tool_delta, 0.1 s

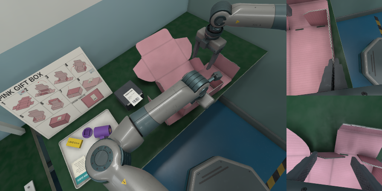R 250 595 520, -2 100 2, 55 2 -83, 94. L 203 621 295, 32 92 21, 56 -1 -83, 3. Base. Camera 1441, -10 87 48, 99 12 0

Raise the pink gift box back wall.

R499503503497500500499 L498498506501499499501 B500500500
